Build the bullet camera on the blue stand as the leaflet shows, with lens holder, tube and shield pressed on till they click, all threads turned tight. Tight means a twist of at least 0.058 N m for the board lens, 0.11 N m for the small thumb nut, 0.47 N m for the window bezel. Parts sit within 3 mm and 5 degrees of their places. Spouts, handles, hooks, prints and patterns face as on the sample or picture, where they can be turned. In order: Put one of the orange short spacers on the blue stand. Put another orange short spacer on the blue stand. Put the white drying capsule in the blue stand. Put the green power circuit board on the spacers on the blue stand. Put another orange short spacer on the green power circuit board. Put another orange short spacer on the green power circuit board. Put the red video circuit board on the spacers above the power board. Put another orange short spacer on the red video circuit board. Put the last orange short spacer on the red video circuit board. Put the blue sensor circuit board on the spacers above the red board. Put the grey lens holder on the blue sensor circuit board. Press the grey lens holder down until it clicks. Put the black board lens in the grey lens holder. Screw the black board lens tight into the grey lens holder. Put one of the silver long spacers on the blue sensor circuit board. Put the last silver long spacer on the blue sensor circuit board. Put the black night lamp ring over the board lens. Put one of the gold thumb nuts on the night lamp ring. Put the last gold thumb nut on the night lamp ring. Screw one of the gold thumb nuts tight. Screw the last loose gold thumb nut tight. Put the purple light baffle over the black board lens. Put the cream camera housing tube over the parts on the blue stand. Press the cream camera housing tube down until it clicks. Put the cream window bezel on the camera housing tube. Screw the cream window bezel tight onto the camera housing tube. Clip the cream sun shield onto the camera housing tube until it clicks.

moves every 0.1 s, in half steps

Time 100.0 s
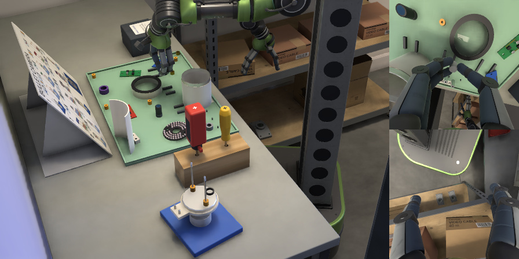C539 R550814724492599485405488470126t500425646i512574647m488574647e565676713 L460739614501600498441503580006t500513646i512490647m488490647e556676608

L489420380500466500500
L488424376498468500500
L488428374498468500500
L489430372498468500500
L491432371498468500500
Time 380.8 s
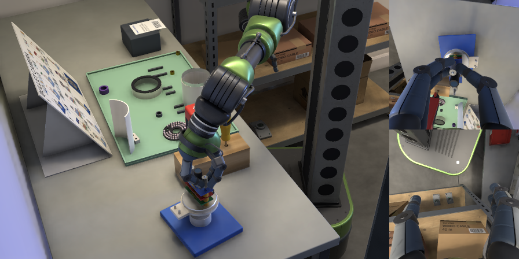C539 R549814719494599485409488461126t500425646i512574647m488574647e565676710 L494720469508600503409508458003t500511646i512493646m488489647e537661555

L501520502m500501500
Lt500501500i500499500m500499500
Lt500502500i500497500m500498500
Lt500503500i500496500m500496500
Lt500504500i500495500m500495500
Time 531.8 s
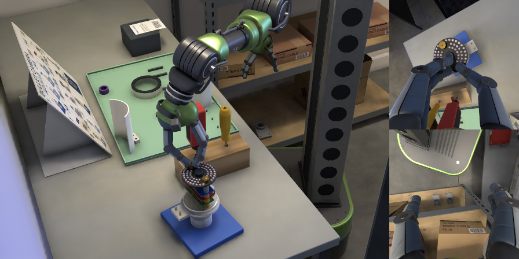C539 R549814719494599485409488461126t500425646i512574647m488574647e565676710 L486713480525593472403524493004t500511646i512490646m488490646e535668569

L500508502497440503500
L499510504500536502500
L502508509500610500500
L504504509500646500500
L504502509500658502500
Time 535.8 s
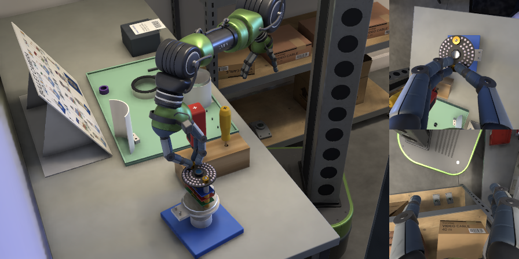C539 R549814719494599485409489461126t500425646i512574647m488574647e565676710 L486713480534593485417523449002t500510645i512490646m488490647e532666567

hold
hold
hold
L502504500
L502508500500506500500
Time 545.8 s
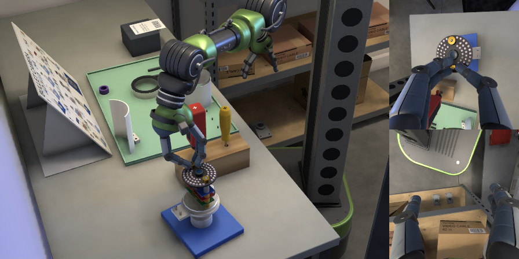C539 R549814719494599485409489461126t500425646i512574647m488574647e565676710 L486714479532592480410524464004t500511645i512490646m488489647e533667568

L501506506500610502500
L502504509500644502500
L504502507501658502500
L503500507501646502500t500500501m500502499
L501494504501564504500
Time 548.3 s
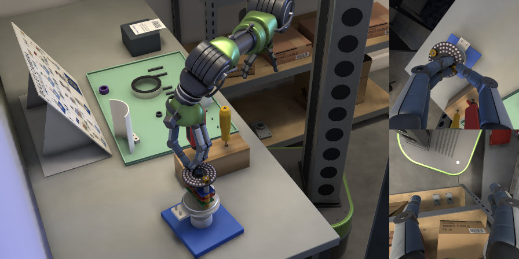C539 R549814719494599485409488461126t500425646i512574647m488574647e565676710 L486714480503592462417524551005t500512645i512490646m488489647e538668569

L500488502501468502500
L499488498500392502500t500499501m500503500
L499492498500356500500
L498500500498344501500m500501500
L500506500498358501500t500499499m500499500
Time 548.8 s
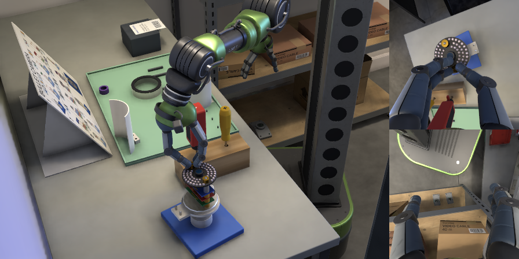C539 R549814719494599485409488461126t500425646i512574647m488574647e565676710 L486713480529592475405524481004t500511646i512490646m488491647e535668569

L498508501497440503500t500499499
L499508504500536502500
L501506506500610502500
L504504509500646502500
L504502507500658502500
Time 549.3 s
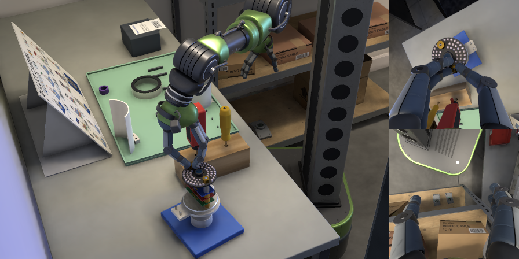C539 R549814719494599485409488461126t500425646i512574647m488574647e565676710 L486714480518592466404524515005t500511646i512490646m488489647e536668569

L503500507500646502500
L501494504501564502500m500502499
L500488502501468502500
L498488500501394502500
L498492500500358502500
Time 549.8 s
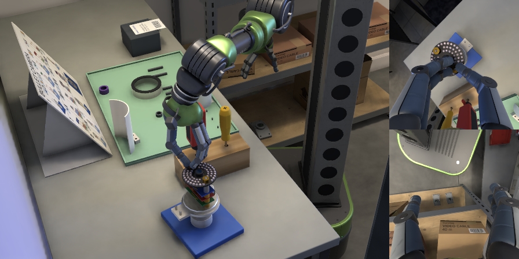C539 R549814719494599485409488461126t500425646i512574647m488574647e565676710 L486713479515593466406524523004t500511646i512490646m488491646e537668569

L500500500498346501500m500500501
L500506500497358503500
L498508501497440503500m500499500
L499508504500536502500
L500506508500610500500
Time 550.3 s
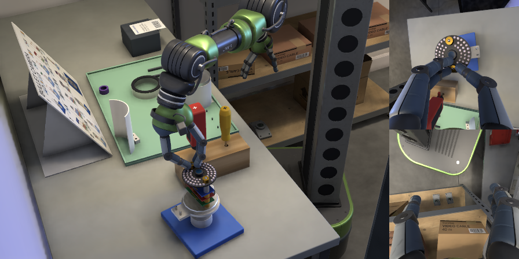C539 R549814719494599485409488461126t500425646i512574647m488574647e565676710 L486714479530592476406524476004t500511645i512490646m488488647e533667568

L504504509500644502500m500502499
L504502509500658502500m500502500
L504498507501646504500m500502500
L501492506501564504500t500499500
L500488502501468502500m500502500
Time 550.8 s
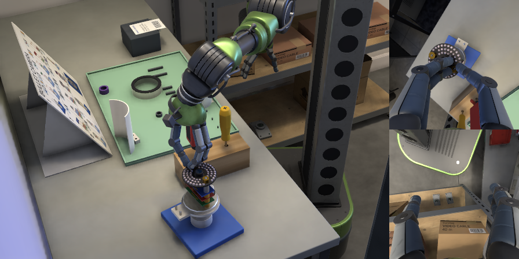C539 R549814719494599485409488461126t500425646i512574647m488574647e565676710 L485714480502593462417523551005t500512646i512490646m488489647e538668568

L498488500500394502500
L499492498500358500500m500502500
L500500500500346502500t500499499m500500501
L500506500497358503500m500499500
L500508502497440503500
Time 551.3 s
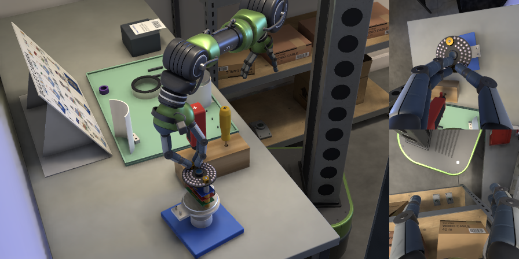C539 R549814719494599485409488461126t500425646i512574647m488574647e565676710 L486714479532593480410524465003t500510645i512490646m488490647e533667568

L499508504498536501500t500501500
L500506508500610500500t500501501
L502504509500644500500
L502502509501658502500m500502500
L503498507501646504500
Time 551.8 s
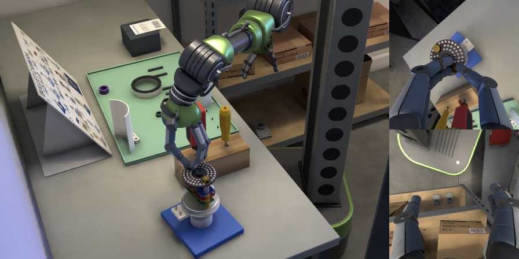C539 R549814719494599485409488461126t500425646i512574647m488574647e565676710 L486714480511592463409524535005t500512646i512490646m488489647e537668569

L501492504501566504500m500502500
L500488502501470504500
L498488500500394502500
L498492500500358500500
L500496500500344502500
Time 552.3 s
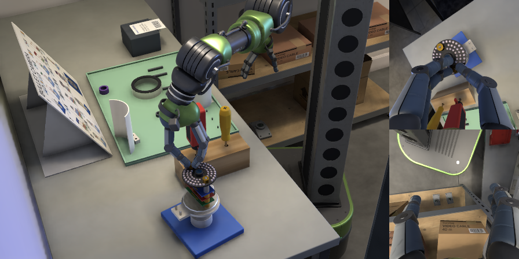C539 R549814719494599485409488461126t500425646i512574647m488574647e565676710 L486713479522593469403524502004t500512646i512490646m488491647e537668569

L502498500498350501500m500499500
L502498500497390503500
L502498500497438503500
hold
hold
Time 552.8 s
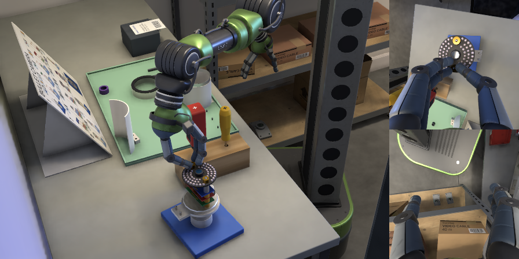C539 R549814719494599485409488461126t500425646i512574647m488574647e565676710 L486713479535593486418522447004t500511646i512490646m488490647e531666567

hold
hold
L500502502
L500508502500508500500
L499510504500550498500
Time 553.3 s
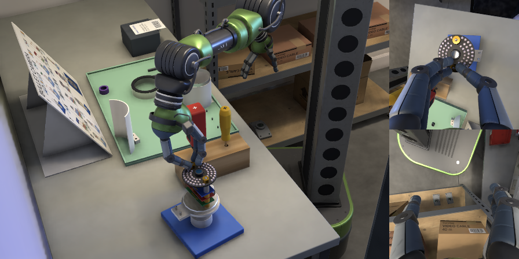C539 R549814719494599485409488461126t500425646i512574647m488574647e565676710 L486714480534593485417523449005t500511646i512490646m488489647e531666567

L501508506500598498500
L502506509500634500500m500501500
L502504509500652502500m500502500
L503500507500658502500t500499499
L503498507501646502500
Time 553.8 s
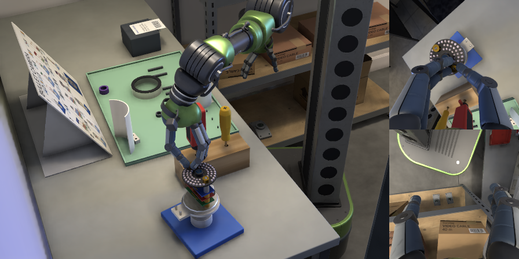C539 R549814719494599485409488461126t500425646i512574647m488574647e565676710 L486714480510592463410524535006t500512646i512490646m488489647e537669570

L501492504501564504500t500498499m500503499
L498488500501468502500
L499488498500392502500
L499490498500356500500t500497499
L500498500498346501500m500501500
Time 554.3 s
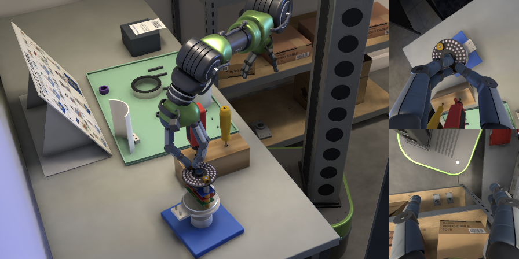C539 R549814719494599485409488461126t500425646i512574647m488574647e565676710 L486713480522593470403524502003t500510645i512490646m488491646e537668569

L500506500498358501500t500499500m500499500
L498508501497440503500t500501500
L499508504498534501500t500502501
L501506506500610502500
L502504509500646502500
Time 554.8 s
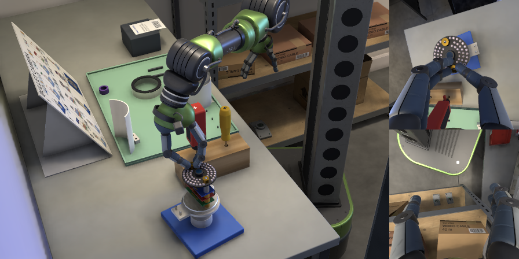C539 R549814719494599485409488461126t500425646i512574647m488574647e565676710 L486714480525592471403524494005t500511645i512490646m488489646e535668569

L503502507500658502500
L502498509501646502500
L501492506501564502500m500502500
L500488502501468502500
L498488500500394502500m500502500
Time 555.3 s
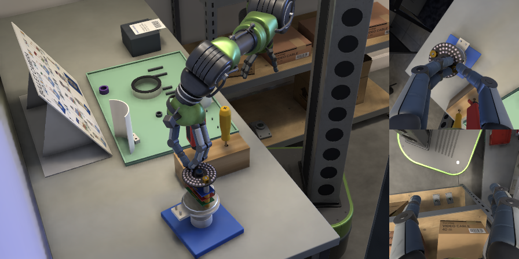C539 R549814719494599485409488461126t500425646i512574647m488574647e565676710 L486714480508593463412524540005t500512646i512490646m488490647e538668568

L499492498500358502500t500499500
L500500500500346502500
L500506500497358503500m500499500
L498508501497440503500
L499508504498534501500
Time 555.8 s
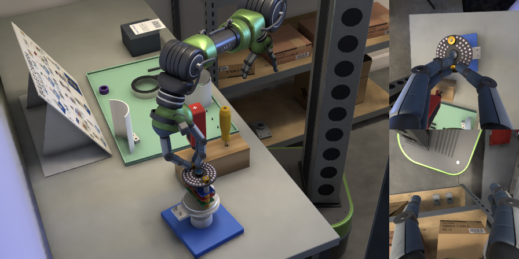C539 R549814719494599485409489461126t500425646i512574647m488574647e565676710 L486714479532593480410523464005t500511646i512490646m488489647e533667568

L501506506500610502500
L504504509500646502500m500502500
L504500509500658502500
L503498507500646502500t500499499m500502500
L501492504501564502500t500498499
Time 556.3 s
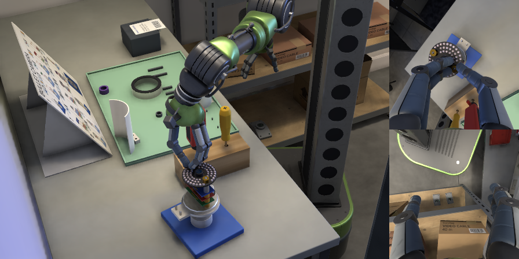C539 R549814719494599485409488461126t500425646i512574647m488574647e565676710 L486714480504592462417524550006t500512646i512490646m488489647e538668569

L498488501501468502500
L498488500501394502500
L498492500500358502500t500498499
L500500500500346502500t500499500
L500506500497358503500
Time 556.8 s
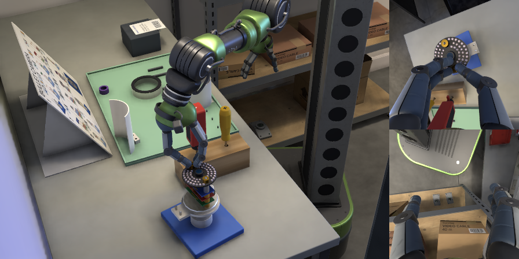C539 R549814719494599485409488461126t500425646i512574647m488574647e565676710 L486713480528593475405524481003t500510645i512490646m488491647e535668569

L498508501497440503500t500501500m500499500
L499508504498534501500
L501506506500610500500t500501501
L504504509500646500500m500502500
L504500509500658502500m500502500
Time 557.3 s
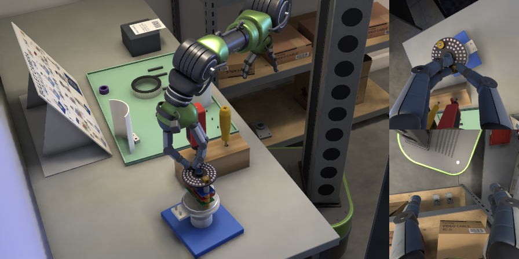C539 R549814719494599485409488461126t500425646i512574647m488574647e565676710 L486714480518592466404524515006t500512646i512490646m488489647e536668569

L502498509501646504500
L501492504501564504500
L498488501501470504500m500502499
L499488498500394502500t500498499
L498490500500358500500
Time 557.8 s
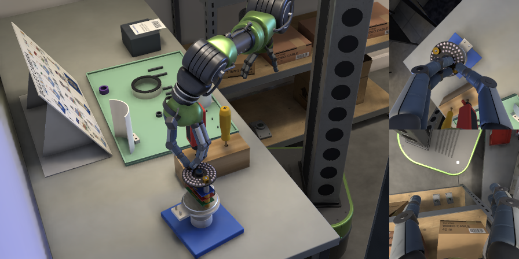C539 R549814719494599485409488461126t500425646i512574647m488574647e565676710 L486713479515593465406524523004t500511646i512490646m488491646e538669569

L500496500500346502500t500499499
L502498500497350503500m500499500
L502498500497390503500
hold
L501498502498474501500
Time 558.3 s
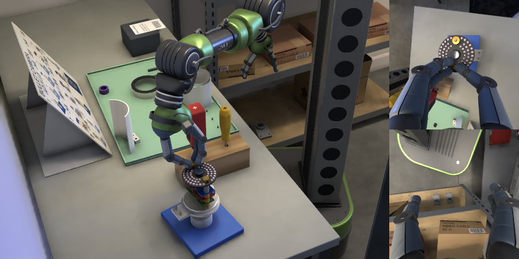C539 R549814719494599485409489461126t500425646i512574647m488574647e565676710 L486713479535593485417523449004t500511645i512490646m488490646e531666567

hold
hold
L501498502500500500500
L501498502
L501500502
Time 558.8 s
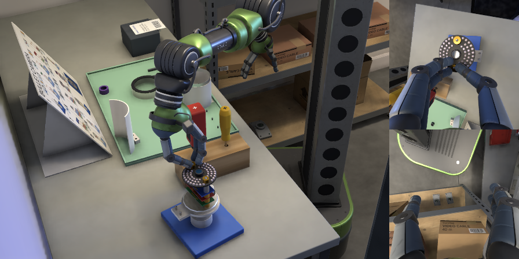C539 R549814719494599485409488461126t500425646i512574647m488574647e565676710 L486713480535593486418523447004t500511645i512490646m488490646e531666567

L501506502
L501508502500528500500
L501508504500574500500
L503506507500618500500
L502504509500646500500t500501501m500501501
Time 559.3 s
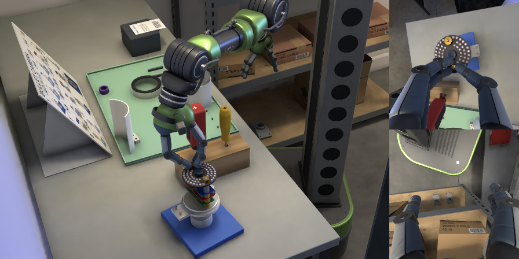C539 R549814719494599485409488461126t500425646i512574647m488574647e565676710 L486714480527592473404524483004t500511645i512490646m488489646e534668569

L502504509500658500500
L503502507501662502500
L503496505501608502500
L500490502501514502500m500502500
L498488500500424502500
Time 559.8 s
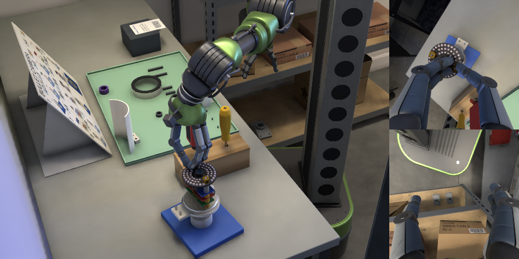C539 R549814719494599485409488461126t500425646i512574647m488574647e565676710 L486714480504593463415523548005t500512646i512490646m488489647e538668568

L499490498500370500500m500502499
L499496498500350502500t500499499
L500504498498344501500m500500499
L500508500497394503500t500499499m500499500
L498508501497488503500
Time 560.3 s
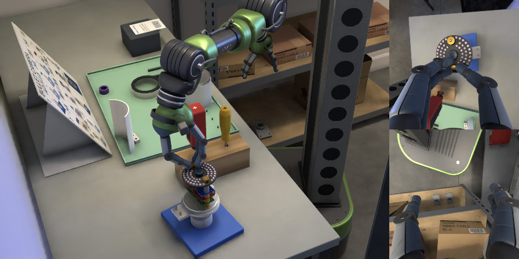C539 R549814719494599485409489461126t500425646i512574647m488574647e565676710 L486714479532592480410523462004t500511645i512490646m488489647e533667568

L501508506500578502500
L502504509500632500500
L502502509500654502500
L502500509500660502500t500499500
L503496507501610504500m500502499
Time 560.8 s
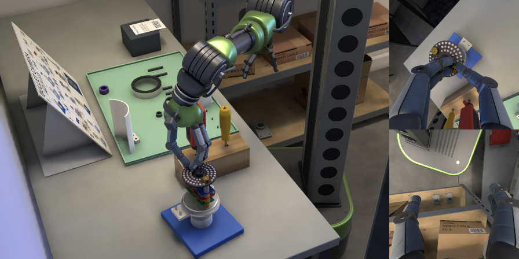C539 R549814719494599485409488461126t500425646i512574647m488574647e565676710 L486714480507592462414524544005t500512645i512490646m488489647e538669569

L499490504501516504500
L498488500501426502500t500498500m500503499
L498488500500372500500m500503500
L500494500500350502500m500502500
L500502500498342501500m500500501
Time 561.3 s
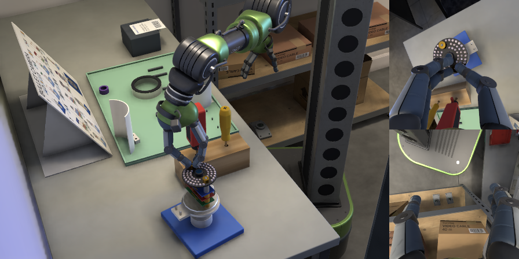C539 R549814719494599485409488461126t500425646i512574647m488574647e565676710 L486713480525593472403524492002t500510645i512490646m488491646e536668569

L500508500497394503500t500501500m500499500
L498510501498488501500
L501508506500578502500
L502506509500632500500
L504502509500654502500
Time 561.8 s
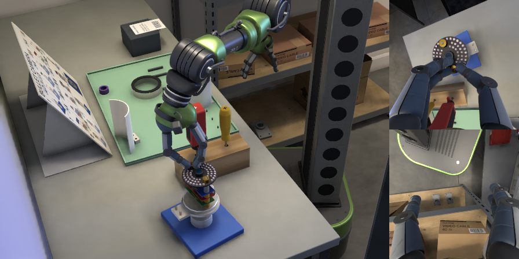C539 R549814719494599485409488461126t500425646i512574647m488574647e565676710 L486714480522592468403524504005t500512645i512490646m488489646e535668569

L502500509501660502500
L503496507501610504500t500499500
L499490504501516504500
L498488500501426502500m500502500
L498488500500372500500
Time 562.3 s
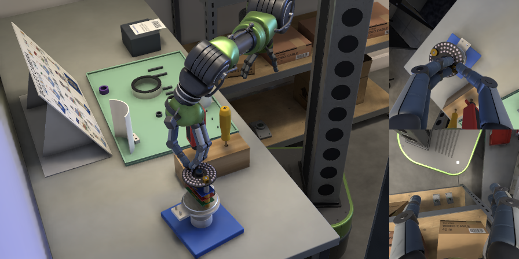C539 R549814719494599485409488461126t500425646i512574647m488574647e565676710 L486714480511593464408524532005t500512646i512490646m488490647e538668569

L500494500500350502500t500498500m500501500
L500504500498342501500t500499500
L500508500497394503500m500499500
L498510501497488503500
L501508506500578502500
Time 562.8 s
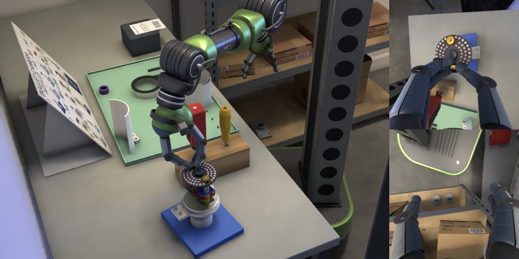C539 R549814719494599485409489461126t500425646i512574647m488574647e565676710 L486714479531593478408523469004t500511646i512490646m488488647e533667568

L502504509500632500500t500501500
L504502509500654500500m500502500
L504500507500660502500
L503496507501610504500m500502500
L499490504501516504500t500499499
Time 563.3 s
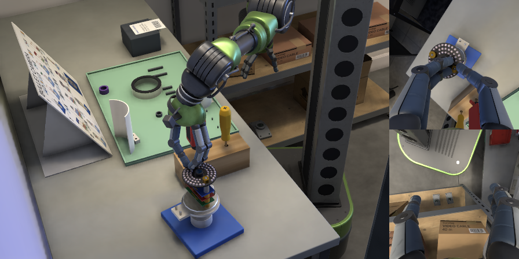C539 R549814719494599485409488461126t500425646i512574647m488574647e565676710 L486714480502592462418524553006t500512646i512490646m488489647e538668568

L498488501501426502500t500498499
L498488500500372502500
L500492500500350502500
L502496500498342501500
L502498500497368503500m500499500
